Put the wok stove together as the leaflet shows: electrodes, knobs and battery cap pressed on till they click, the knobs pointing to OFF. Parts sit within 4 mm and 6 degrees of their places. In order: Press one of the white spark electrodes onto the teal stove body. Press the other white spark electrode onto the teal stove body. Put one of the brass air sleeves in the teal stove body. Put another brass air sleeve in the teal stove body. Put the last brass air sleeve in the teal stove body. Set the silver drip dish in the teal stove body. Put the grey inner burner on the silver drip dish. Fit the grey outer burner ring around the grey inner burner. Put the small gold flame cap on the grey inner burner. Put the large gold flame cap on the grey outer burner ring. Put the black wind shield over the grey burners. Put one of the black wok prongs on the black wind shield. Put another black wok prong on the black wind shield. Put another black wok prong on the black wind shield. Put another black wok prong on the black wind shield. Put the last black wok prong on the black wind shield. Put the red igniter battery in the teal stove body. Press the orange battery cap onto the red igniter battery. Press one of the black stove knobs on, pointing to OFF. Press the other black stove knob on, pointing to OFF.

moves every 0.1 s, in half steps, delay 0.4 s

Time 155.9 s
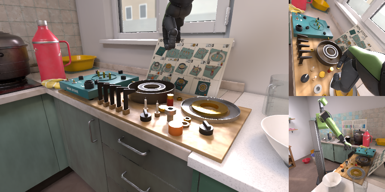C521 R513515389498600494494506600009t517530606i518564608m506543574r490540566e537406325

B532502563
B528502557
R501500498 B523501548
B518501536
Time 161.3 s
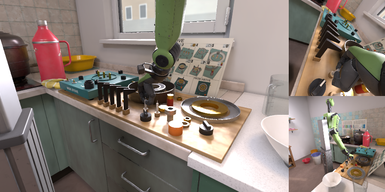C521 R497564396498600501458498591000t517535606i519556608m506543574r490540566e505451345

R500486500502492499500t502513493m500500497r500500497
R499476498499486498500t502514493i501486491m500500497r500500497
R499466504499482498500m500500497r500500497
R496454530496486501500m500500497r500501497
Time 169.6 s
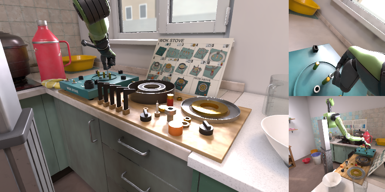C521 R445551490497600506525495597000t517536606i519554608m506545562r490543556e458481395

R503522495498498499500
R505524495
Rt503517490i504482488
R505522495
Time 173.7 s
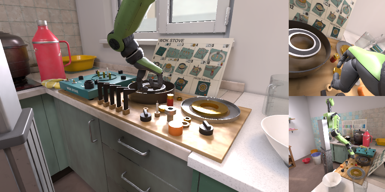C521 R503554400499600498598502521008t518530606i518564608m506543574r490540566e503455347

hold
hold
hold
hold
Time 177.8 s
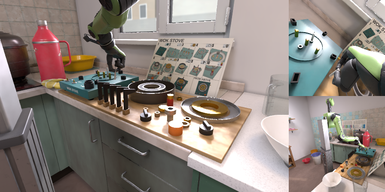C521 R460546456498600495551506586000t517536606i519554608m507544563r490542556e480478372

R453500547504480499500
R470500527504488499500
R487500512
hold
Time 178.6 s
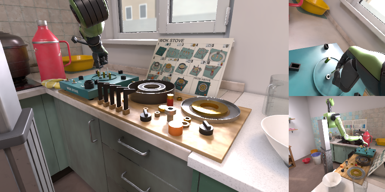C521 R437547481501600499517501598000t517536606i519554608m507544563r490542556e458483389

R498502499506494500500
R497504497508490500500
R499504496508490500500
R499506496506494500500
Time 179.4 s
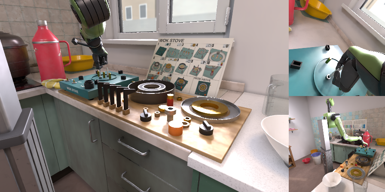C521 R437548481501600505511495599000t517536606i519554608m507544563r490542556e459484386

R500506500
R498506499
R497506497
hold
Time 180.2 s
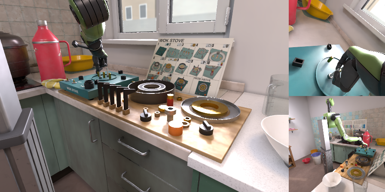C521 R437550480500600505509495599000t517536606i519554608m507544563r490542556e458484386

hold
R498500499
hold
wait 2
R499504498t504517490i504484489m500501499r500501500
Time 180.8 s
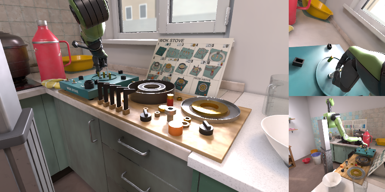C521 R437550480500600505509495599000t517536606i519554608m507544563r490542556e458484386

R499508496500498500500t504518489i504484488
R499510496t504519488i504482487
R501512496
R501514496
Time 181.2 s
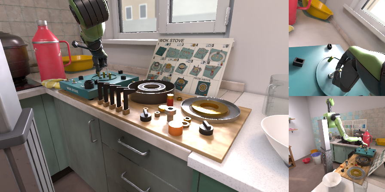C521 R436550480500600505509495599000t517536606i519554608m507544563r490542556e458484386

R501518496t503519489
R502522493498498501500
R504526493
Rt502519489
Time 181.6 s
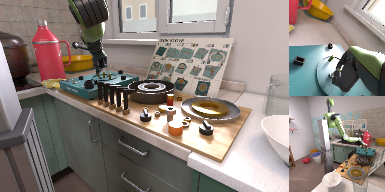C521 R436551480500600506508494599000t518536606i519554608m507545562r490543556e458484386

hold
hold
R501510496498500501500t501510496i502490495
R499502498500500500500t501500500i500499500
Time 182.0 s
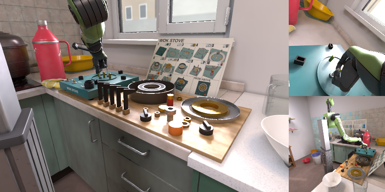C521 R436552480500600507507493599000t519537605i519555608m507545562r490543556e458484386

R498500499t500498500i500501500
Rt500496500i498502499
R499502498t500496500i499504500
Rt500496501
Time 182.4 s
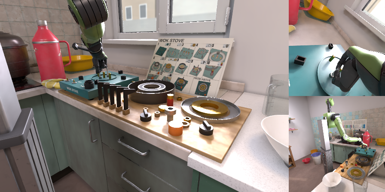C521 R436552480499600507507493599000t519537605i519555608m507545562r490543556e458484385

R500494500t500499500i500503500
R501486502500502500500t500501500m500500501
R500474500500504500500t499500500i499503500m500499505r500498504
R500466500500504500500m500499506r500497506
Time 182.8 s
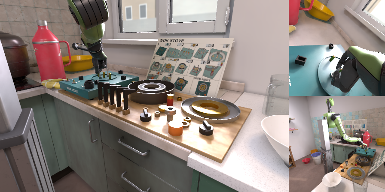C521 R436552480499600507507493600003t519534605i519558608m507545562r490543556e458485385

R502468499t499499501m500500506r500497507
R500476500500502500500t500499501m500500506r500499505
R500488500500502500500m500499505r500500504
Rm500500502
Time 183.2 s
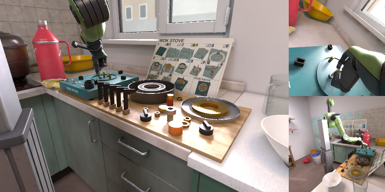C521 R436549480499600507509493599005t518533605i518561608m507545564r490543557e459484385

Rm500500502
R498500499
hold
Rt500497504i499504506
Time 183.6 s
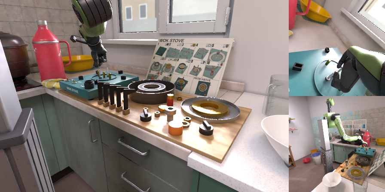C521 R436544480500600507510493599007t518532606i518563608m507544572r490540565e461484384

Rt500486514i497517515
Rt500472518i497532516
Rt500467513i499535508
Rt499472503
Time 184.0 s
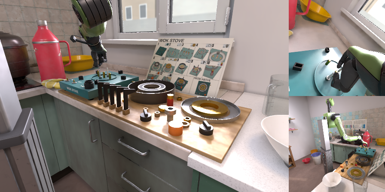C521 R436544480500600507510493599007t518531607i518563608m507544574r490540566e461484384

Rt497484498i501510498
Rt497492498
hold
hold
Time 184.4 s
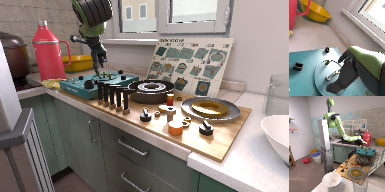C521 R436544480500600507510493599058t518500626i514600625m507544574r490540566e461484384

R502492499500504500500t500508501i500496501
R506480498499510502500t500511501i500488501
R513470494497518505500t500514501i500488501
R519466486496524507500t500512500i500490500
R525470478494530508500t500512500i500490500
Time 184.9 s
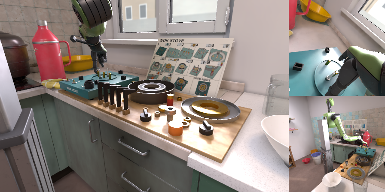C521 R436544480500600507510493599072t515488623i515605624m507544574r490540566e461484384

R530478473491534507500t500513500i500488500
R533488470491534507500t500513500i500489500
R534500467493534506500t500511500i500489500
R536506465493534504500t500501500i500497500
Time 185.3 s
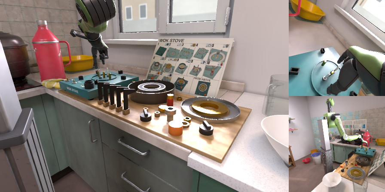C521 R438538478497600505523495597050t515503624i515592625m507544574r490540566e464483384

R537510462492534502500t501511498i501486498m500500498r500500498
R535510461492534502500t500502500i500496500m499500500r500500501
R533512462492536502500t500502500r500500501
R531514462494536502500t500509498i501490498m500499500r500500499
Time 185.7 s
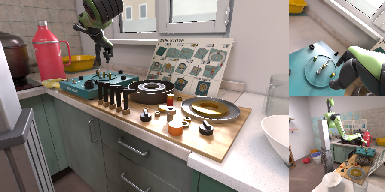C521 R445535471492600501547503588027t515518624i515577626m507544574r490540566e470481381

R530514460494536502500t500499500i500501500m500500501r501500500
R530512460496536499500r500500501
R528512461496534499500i499507501r500500501
R526512459496534499500t500498501
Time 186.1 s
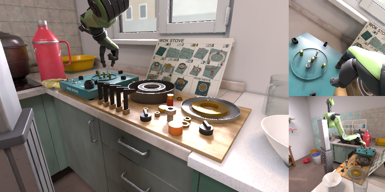C521 R453538463489599498569509572019t515523624i515570626m506544573r490540566e474480378

R524512460495536497500
R524512460497536497500
R523510458497536497500
R522510459496536495500
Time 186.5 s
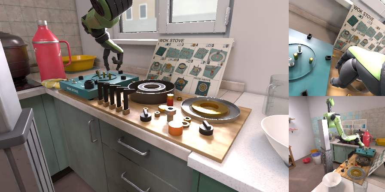C521 R460541454488599498585512551020t515523624i516571625m506544574r490540566e476479375

R520512459496534495500
R520514459498534494500
R519516457498536492500
R519522455498536492500
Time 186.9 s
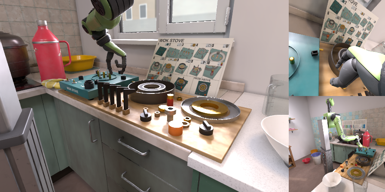C521 R465543445489599499596511525020t515522625i515571625m506544574r490540566e477479372

R519530455498534492500
R516534454498532494500
R515536456498528494500
R511528466499520496500
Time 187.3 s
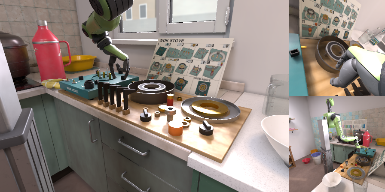C521 R469546436493600500600507498020t515522625i515571625m506544574r490540566e476480370

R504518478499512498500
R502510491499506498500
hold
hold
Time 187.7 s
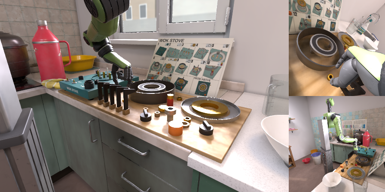C521 R473554426498600500597502474020t515522625i515571625m506544574r490540566e474481367

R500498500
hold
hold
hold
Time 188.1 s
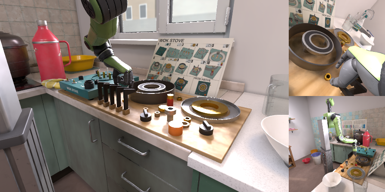C521 R474556423499600500595501469020t515522625i515571625m506544574r490540566e473482366

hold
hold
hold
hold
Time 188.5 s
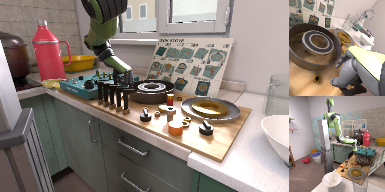C521 R474556423499600500595501469020t515522625i515571625m506544574r490540566e473482366

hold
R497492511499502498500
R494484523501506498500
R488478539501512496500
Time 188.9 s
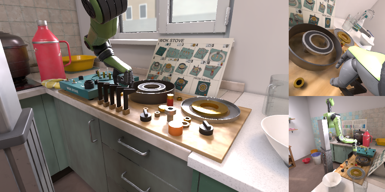C521 R474556423499600500595501469020t515522625i515571625m506544574r490540566e473482366

R480476547501518496500
R478484540499518498500
R481496522499514498500
R491500507
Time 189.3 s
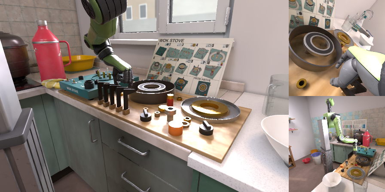C521 R474555426500600500594500467020t515522625i515571625m506544574r490540566e472482368

hold
hold
R498500501
hold
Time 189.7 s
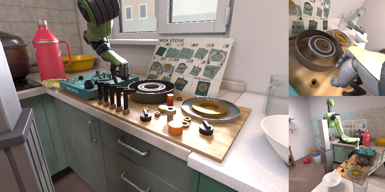C521 R470551434502600500589498455020t515522625i515571625m506544574r490540566e467483377

R498500501
hold
R500500500500500500500
hold
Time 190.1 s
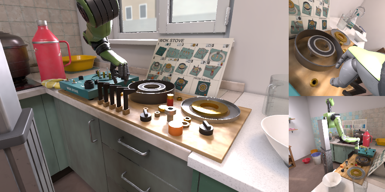C521 R470551434502600500589498455020t515522625i515571625m506544574r490540566e466483378

hold
B500500499
B500500490
B500500478
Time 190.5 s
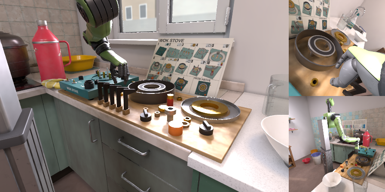C521 R469551434502600500589498455020t515522625i515571625m506544574r490540566e466483378

B500500471
B500500477
hold
hold
hold
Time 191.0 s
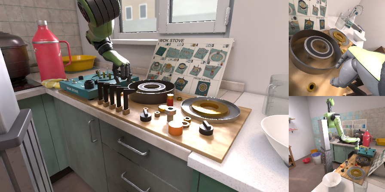C521 R474551431502600500587498451020t515522625i515571625m506544574r490540566e468483376

R493500506500504500500 B500500500
R487502512498510501500
R474504524496518501500
R462508536496526499500
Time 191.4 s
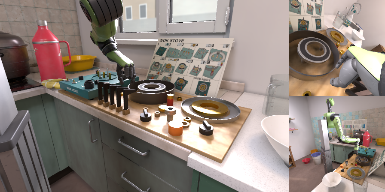C521 R477551429502600500586498449020t515522625i515571625m506544574r490540566e470483373

R457520546496530499500
R462532548498530501500
R478542541502524499500
R497544532506516500500
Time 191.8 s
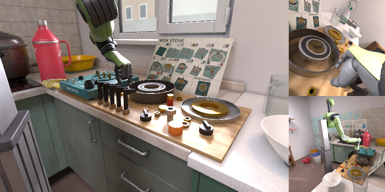C521 R473552433501600498580498440020t515522625i515571625m506544574r490540566e466484378

R504534520507508502500
R503520512504504501500
R502508506
hold
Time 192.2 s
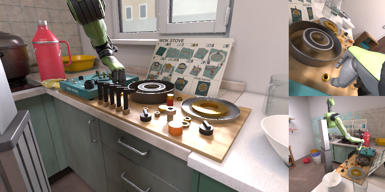C521 R466560442501600497566497425020t515522625i515571625m506544574r490540566e454482395

R500500500
hold
hold
hold
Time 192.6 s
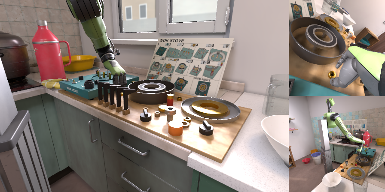C521 R467564445500600500564500423020t515522625i515571625m506544574r490540566e451479401

R502500501
hold
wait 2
R499506498
R501512498502502499500
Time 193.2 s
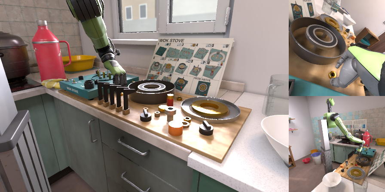C521 R467564445500600500564500423020t515522625i515571625m506544574r490540566e451479401

R500518500502506499500
R500520500500508500500t500506500i500496500
R498516501500506500500t500507500i500495500
R500510500500504500500i500495500
Rt500506500i500495500
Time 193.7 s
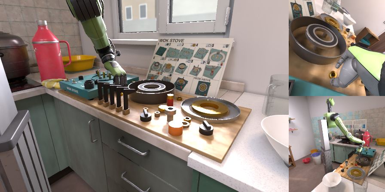C521 R468565444500600500564500423020t515522625i515571625m506544574r490540566e450479402

R499500498i500495500
Rt500506500i500494500
Rt500503499i500497499
Rt501508498i501493498m500500499r500500499
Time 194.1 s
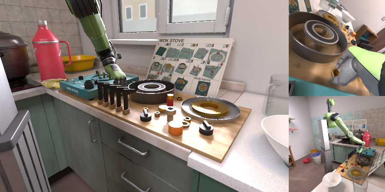C521 R467569445500600500560500420013t515528625i515568626m506544574r490540566e448476407

Rt501512496i502488496m500500497r500500497
R500500500t501514495i502487496
R500498500500498500500t501514496i502486496m500500497r500500497
R501492502m500500497r500500497
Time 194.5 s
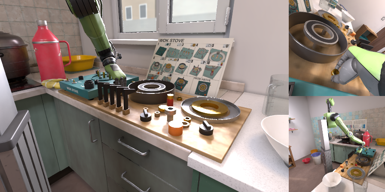C521 R468568444500600500560500420009t515531625i515565626m506544574r490540566e448476407

R501484502498496499500m500500497r500500497
R500474500496498499500m500500497r500500497
R499452498490504494500
R502430501485506492500m500500497r500501497
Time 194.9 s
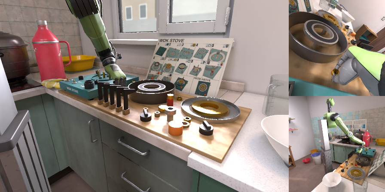C521 R467569444500600500560500420007t515532624i516564625m506544572r490540563e448476406

R519426509484502496500
R538432518485494500500m500500497r500501498
R550446523492486502500
R552460523497484505500m500501498r500501499
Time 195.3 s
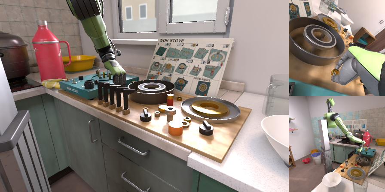C521 R468562444502600496560496420007t515532625i516564626m506544568r490540559e450478404

R540474516499486504500
R524484510501490502500
R509492504
hold
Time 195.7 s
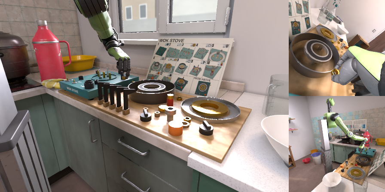C521 R475548448504599488563488424007t515532625i516564626m506544564r490542557e456475405

hold
R500500500
hold
B500500508
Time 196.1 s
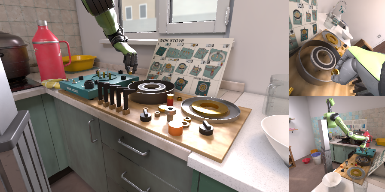C521 R481544450503599487569489429008t515532625i516564626m506545563r490542556e460474405

B500500523
B500500540
B500500553
R496498501 B500500562
R496498499 B500500567
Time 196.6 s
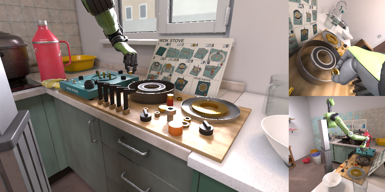C521 R481544450503599488569489429008t515532625i516564626m506545563r490542556e459474406

B500500568
Rt502514496i501487496m500500499r500501499 B500500565
B500500557
B500500545
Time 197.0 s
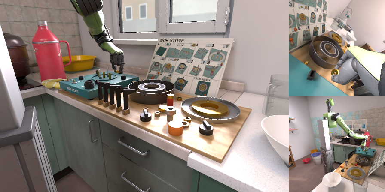C521 R460544461504599488579489440008t515532625i516564626m506545563r490542556e447474413

B500500531
R502500501 B500500516
R504502501
hold
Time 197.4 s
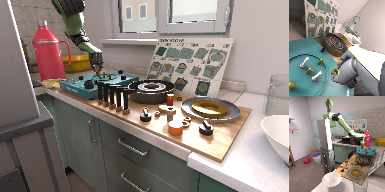C521 R436543469507599489589489455008t515532625i515564625m506545563r490543556e429474420

hold
R498498501
hold
hold
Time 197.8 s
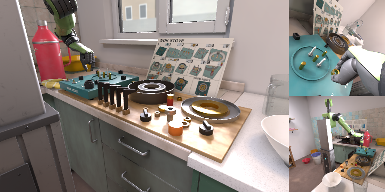C521 R425544471508599490592489463008t515532625i515564625m506545562r490543555e424474421

R506492507501496502500
R513484517502492501500
R526470532503484503500
R537460543505478503500
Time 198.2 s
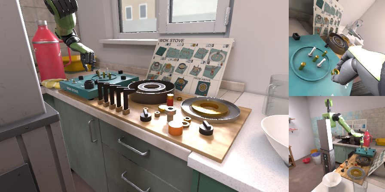C521 R425544471508599490592489462008t515532625i515564625m506545562r490543555e424474421

R551464548506472500500
R556482544506468500500
R544520529505470505500
R527550513506476507500
